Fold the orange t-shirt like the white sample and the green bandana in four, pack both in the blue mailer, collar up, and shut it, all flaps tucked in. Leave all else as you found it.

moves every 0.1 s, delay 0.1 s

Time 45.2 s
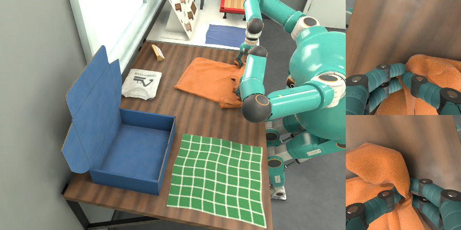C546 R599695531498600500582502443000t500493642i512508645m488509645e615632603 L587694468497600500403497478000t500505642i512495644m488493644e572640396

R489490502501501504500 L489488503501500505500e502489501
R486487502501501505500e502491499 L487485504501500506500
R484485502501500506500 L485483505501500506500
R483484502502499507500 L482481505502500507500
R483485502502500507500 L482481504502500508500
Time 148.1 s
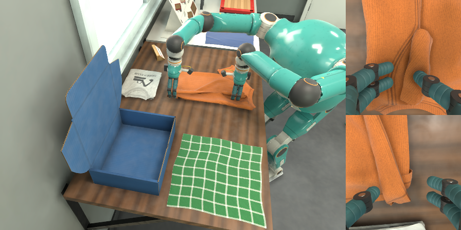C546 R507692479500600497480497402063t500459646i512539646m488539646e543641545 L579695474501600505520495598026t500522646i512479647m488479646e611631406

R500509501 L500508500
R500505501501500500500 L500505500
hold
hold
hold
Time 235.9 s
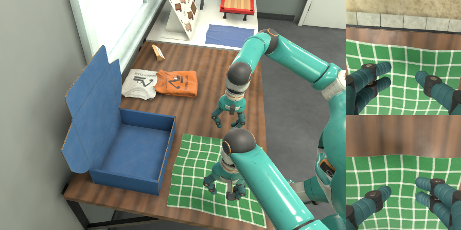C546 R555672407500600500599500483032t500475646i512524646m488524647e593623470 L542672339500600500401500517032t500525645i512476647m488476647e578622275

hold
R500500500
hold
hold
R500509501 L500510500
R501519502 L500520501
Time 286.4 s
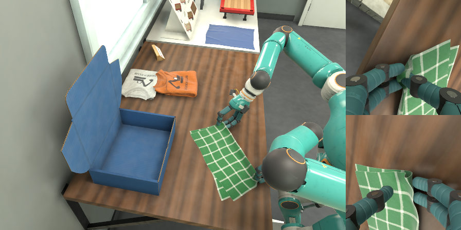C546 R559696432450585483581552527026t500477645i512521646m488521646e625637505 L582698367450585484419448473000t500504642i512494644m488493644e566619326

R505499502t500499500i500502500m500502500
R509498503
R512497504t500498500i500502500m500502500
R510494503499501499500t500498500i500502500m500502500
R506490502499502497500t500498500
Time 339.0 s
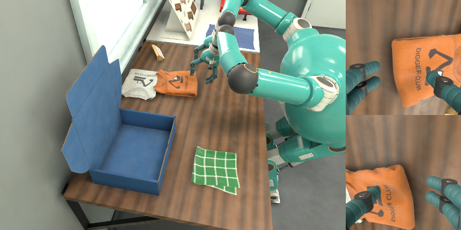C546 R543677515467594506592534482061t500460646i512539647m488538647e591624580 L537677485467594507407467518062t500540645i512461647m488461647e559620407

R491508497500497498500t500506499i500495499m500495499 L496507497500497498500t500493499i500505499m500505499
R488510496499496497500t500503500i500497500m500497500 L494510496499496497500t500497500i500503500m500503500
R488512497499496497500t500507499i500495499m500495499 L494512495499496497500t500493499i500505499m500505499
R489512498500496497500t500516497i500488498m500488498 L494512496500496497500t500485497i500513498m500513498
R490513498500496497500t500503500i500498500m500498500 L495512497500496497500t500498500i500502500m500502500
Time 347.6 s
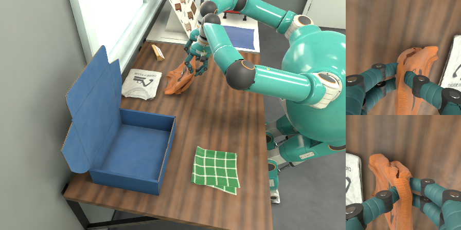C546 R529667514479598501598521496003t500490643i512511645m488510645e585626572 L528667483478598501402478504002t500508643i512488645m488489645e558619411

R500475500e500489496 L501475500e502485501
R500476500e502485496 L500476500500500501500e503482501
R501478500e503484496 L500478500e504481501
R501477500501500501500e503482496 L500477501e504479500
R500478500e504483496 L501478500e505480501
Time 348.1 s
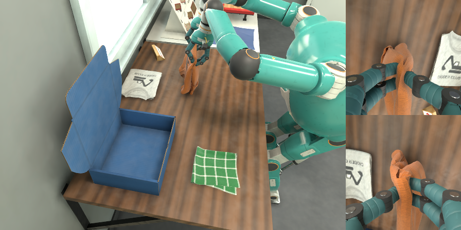C546 R530653514478598501597522496003t500490643i512511645m488510645e586619570 L528654483478597501403478504002t500508643i512488645m488489645e559609412

R500479500e504484495 L501479500e505482501
R500480500e505483495 L500479500e506481501
R500482500e506484495 L500481500e507481501
R500484500e506486494 L500484500e507483502
R500490500499500499500e507490493 L499490500e507487502
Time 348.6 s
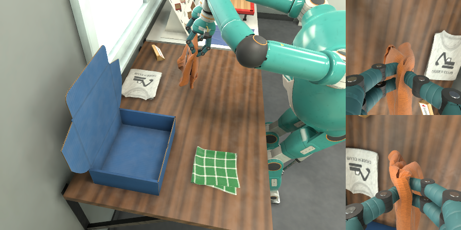C546 R530641514478597502597523496003t500490643i512511645m488510645e589608566 L528642483478597501403478504002t500508643i512488645m488489645e563597413

R499499500e505497493 L499499501500500499500e506494502
R499504500500500499500e502503496 L499504501
L500505500500500499500
hold
hold
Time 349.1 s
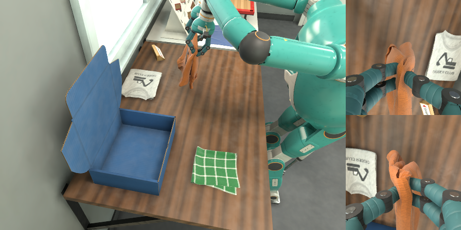C546 R529643514480598501598520496003t500490643i512511645m488510645e590609565 L528643483480598501402480504002t500508643i512488645m488489645e564596414

hold
R500499500 L500499500
hold
hold
hold
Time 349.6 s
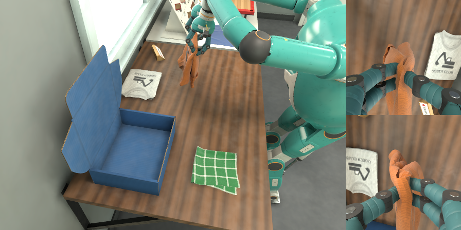C546 R529642514479598501598521496003t500490643i512511645m488510645e590608565 L528642483479598501402479504002t500508643i512488645m488489645e564596414

hold
hold
hold
hold
hold
hold
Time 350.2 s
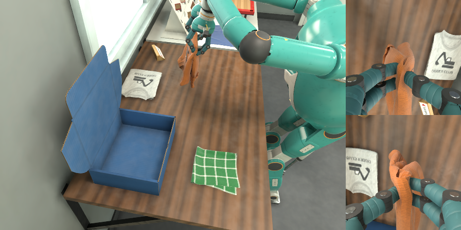C546 R529642514479598501598521496003t500490643i512511645m488510645e590608565 L528642483479598501402479504002t500508643i512488645m488489645e564596414

hold
hold
R500500500500501500500 L499500500500501500500
R500500500500502500500 L497500500500503500500
R500500500500504501500 L495500501500505501500
R499500500500506501500 L493499502500506501500
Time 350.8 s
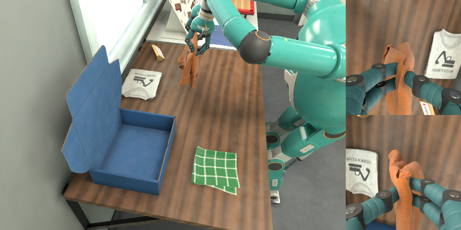C546 R529642514479598502598521494003t500490643i512511645m488510645e590608564 L527642483479598501402479507002t500508643i512488645m488489645e564596414

R499500501500508502500 L491500502500508502500
R499499500500510502500 L489500503500510502500
R500500500500511502500 L487500503500511503500
R499500500500512503500 L487500503500512503500
R499500500500512503500 L487500503500512503500
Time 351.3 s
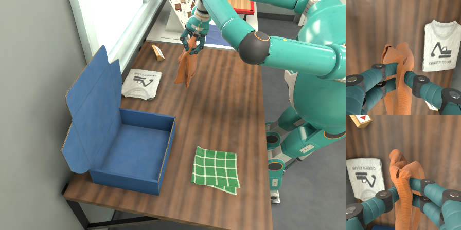C546 R529642514476597505594525477003t500490643i512511645m488510645e590608564 L521642485476597505406475523002t500508643i512488645m488489645e564597414

R499500499500512502500 L487500504500512503500
R499500499500512502500 L487500504500512503500m500523488
R499500500500512503500 L487500504500512502500
R499500500499512503500e500494499 L487499504500512503500
R498500500499512503500e501489500 L488499505499512503500
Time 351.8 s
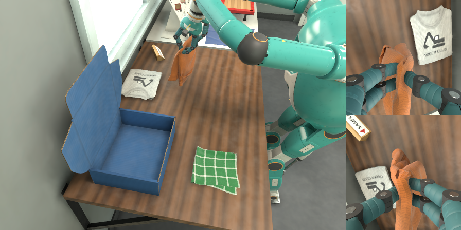C546 R528642514473596511585529456003t500490643i512511645m488510645e589608562 L514642487474596511415472544002t500508643i512488645m488489645e564598416

R498499499499511503500 L488500505499511503500
R498500498499511502500 L487500505499511503500
R497500497499512502500 L487500506499512503500
R498499497499512503500 L487499506499512503500
R498499497499512503500 L488500507499512503500
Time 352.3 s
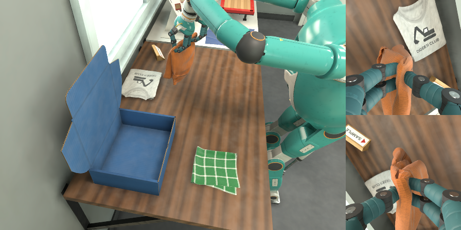C546 R527642513472595515572531438003t500490643i512511645m488510645e589606561 L507642490472595515428469562002t500508643i512488645m488489645e563599419

R497499497499512503500 L488499507499512504500
R497500497499512503500 L488499506499512504500
R497500497498512503500 L489500506499511503500
R497500497497511502500 L489500507499511504500
R497500497496511502500 L490500507499511505500
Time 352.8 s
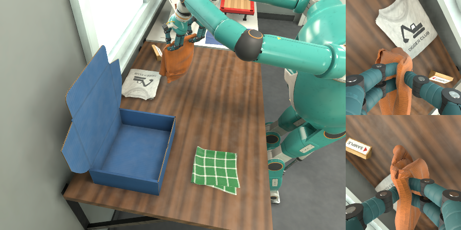C546 R525642512471594519555533423003t500490643i512511645m488510645e588606557 L501642493470593520445466576002t500508643i512488645m488489645e563600424

R497500497495511502500 L490500507499511505500
R496501497494511502500 L490501506498511505500
R495501497494510502500 L490501507498511505500
R496501497495510502500 L490501508499510505500
R496501496495511502500 L490501507499510505500
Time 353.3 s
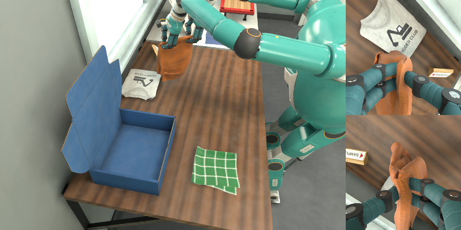C546 R523642510471594515538526411003t500490643i512511645m488510645e587607555 L495643497467591523465465587002t500508643i512488645m488489645e563601428

R495501496495511502500 L491502507499511505500
R495501496495510502500 L492502507499511505500
R496501496495510501500 L492502507499510505500
R497501497495508501500 L493501506499508504500
R497501497496506501500 L495501505499506503500
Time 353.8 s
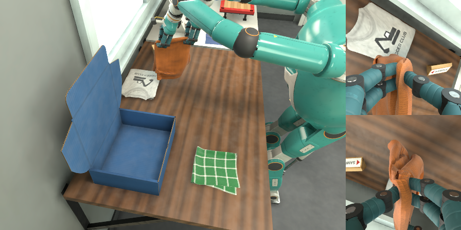C546 R521643508471595512519518404003t500490643i512511645m488510645e587609553 L491643501464589528485464592002t500508643i512488645m488489645e564603432

R498501498498505501500 L497500503499504503500
R499500498499503501500 L498501502500503502500
L498500501
hold
hold
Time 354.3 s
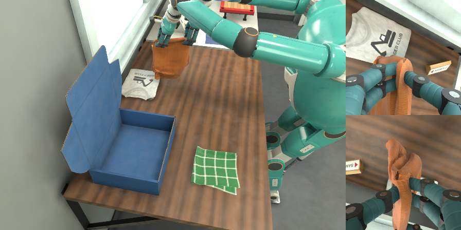C546 R520643507471595511513515402003t500490643i512511645m488510645e586609552 L489644502463588530492465593002t500508643i512488645m488489645e564604434

hold
hold
R500500500 B500501500
B500504498
B500508496
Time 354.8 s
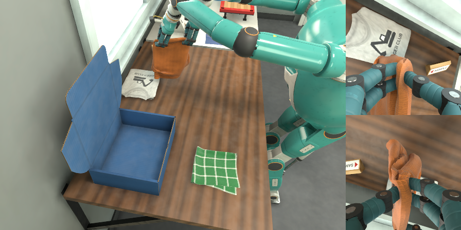C546 R520643507471595511513515402003t500490643i512511645m488510645e586609552 L489644502463588530492465593002t500508643i512488645m488489645e564604434

B500512495
B500516494
B501520492
B501524490
B501527488
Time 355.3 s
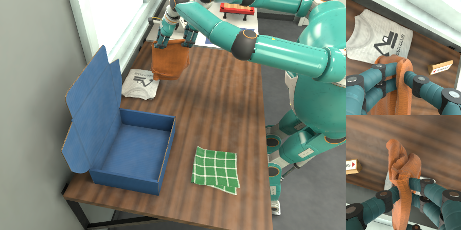C546 R518643502471595512511515402003t500490643i512511645m488510645e586609545 L488643498464588531494465593002t500508643i512488645m488489645e561604428

B500530487
B500532487
B501534486
B501536485
B501537484
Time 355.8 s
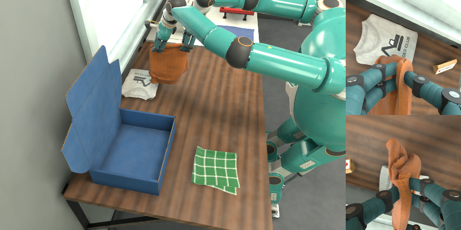C546 R516643493471595513506515401003t500490643i512511645m488510645e586609535 L486643491465588533498465594002t500508643i512488645m488489645e556604419

B501538484
L500500500 B501538484
B501538484
B501538484
B501537485
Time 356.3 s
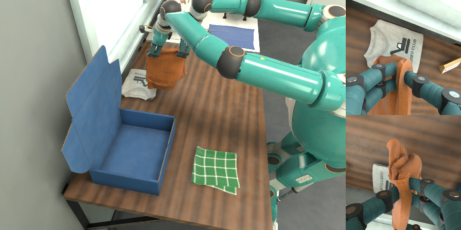C546 R513643483472595515500515401003t500490643i512511645m488510645e585609519 L482644482468588535504465593002t500508643i512488645m488489645e548604406

B501535485
B501533486
B500531487
B500528488
B501525489
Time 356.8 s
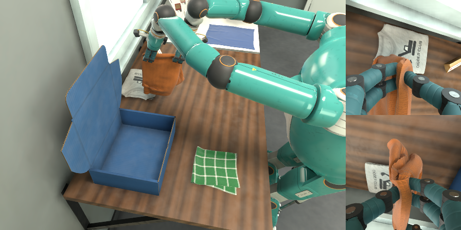C546 R509643472473595516494516401003t500490643i512511645m488510645e583609504 L478644473470588537509465593002t500508643i512488645m488489645e539604392

B501522491
B500519493
B500515494
B500511495
B500507497
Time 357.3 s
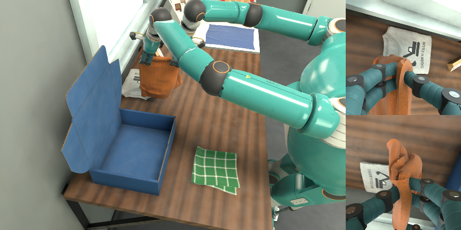C546 R507643467474595517492516402003t500490643i512511645m488510645e582609497 L476644469471588537512464593002t500508643i512489645m488489645e535604387

hold
hold
B500501499
B500502499
B500504499
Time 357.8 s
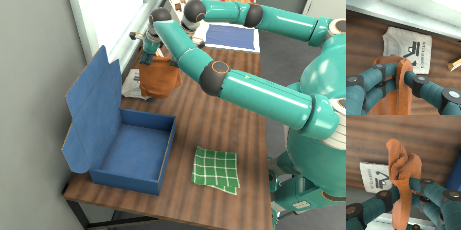C546 R507643467474595517491515402003t500490643i512511645m488510645e582609496 L476644469471588537512465593002t500508643i512489645m488489645e534604386

B500505498
B500505497
B500506498
B500507498
B500507497
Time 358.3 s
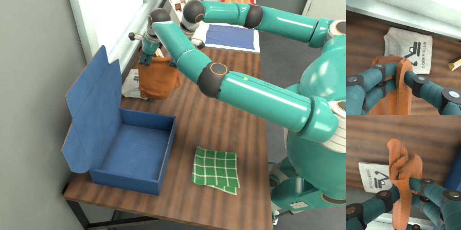C546 R506643466474595517491515402003t500490643i512511645m488510645e581609494 L476644468471588538513465593002t500508643i512489645m488489645e533604385

B500508496
B500509496
B500509496
B500509496
B501510496
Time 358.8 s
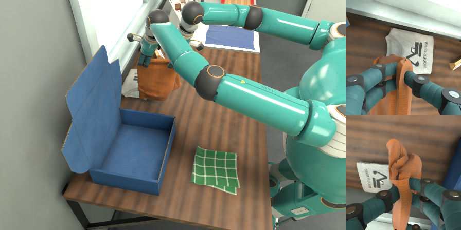C546 R505643463474595518489516402003t500490643i512511645m488510645e581609490 L475644466472588538514465592002t500508643i512489645m488489645e530604382

B501510496
B500511496
B500511495
B500511495
B500511496
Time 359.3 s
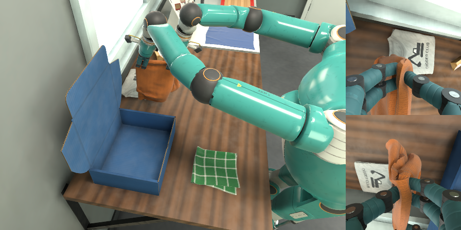C546 R504643461474595518488516402003t500490643i512511645m488510645e580609487 L473644464472588539516465592002t500508643i512489645m488489645e528604379

B500511496
B500510495
B500510495
B500510496
B500510496
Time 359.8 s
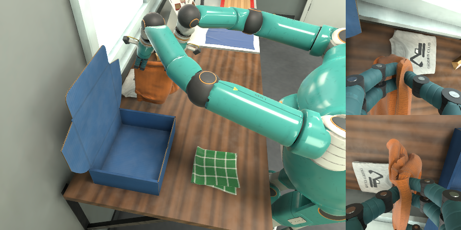C546 R502643458475595519486515402003t500490643i512511645m488510645e579609483 L472644462473588539517465592002t500508643i512489645m488489645e525604376

B500509496
B500508497
B500508497
B500507497
B501506497
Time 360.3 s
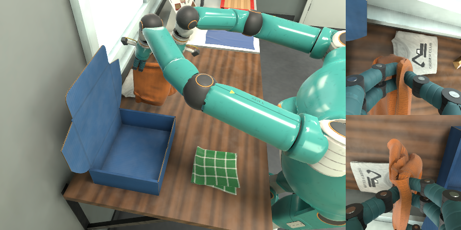C546 R501643456475595519485515402003t500490643i512511645m488510645e578609479 L471644460473588539519465592002t500508643i512489645m488489645e523604373

B501506498
B500505498
B500504498
B500503499
hold
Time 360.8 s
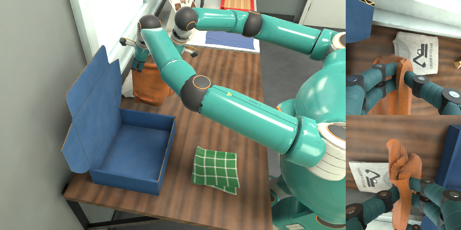C546 R500643454475595519484516403003t500490643i512511645m488510645e577609477 L470644459474588540519465591002t500508643i512489645m488489645e521604372

B500501499
hold
hold
hold
R500500500 L500500500
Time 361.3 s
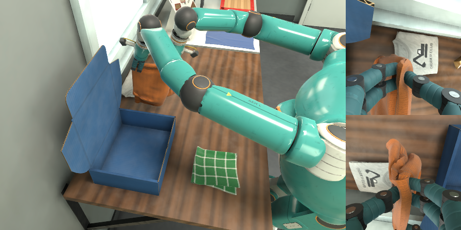C546 R500643454475595519484516403003t500490643i512511645m488510645e577609477 L470644459474588540519465591002t500508643i512489645m488489645e521604371

hold
hold
hold
hold
hold
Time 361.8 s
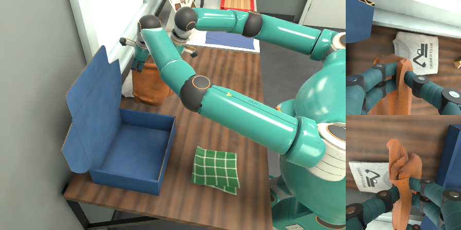C546 R500643454475595519484516403003t500490643i512511645m488510645e577609477 L470644459474588540519465591002t500508643i512489645m488489645e521604371

hold
hold
hold
hold
R500500500 L500500500
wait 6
B500500503
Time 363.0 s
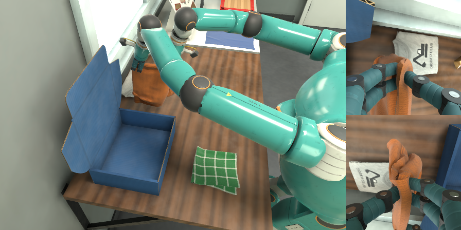C546 R500643454475595519484516403003t500490643i512511645m488510645e577609477 L470644459474588540519465591002t500508643i512489645m488489645e521604371

B502501514
B503501531
B504501542
B504501541
B503501527
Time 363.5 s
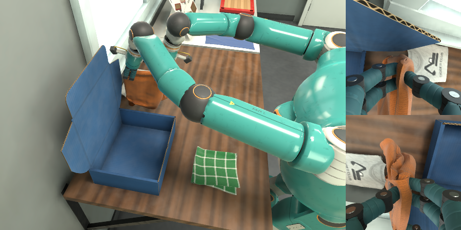C546 R492644441474595517493515401003t500490643i512511645m488510645e569609472 L462644443470588537511465593002t500508643i512489645m488489645e521604362

hold
hold
hold
hold
hold
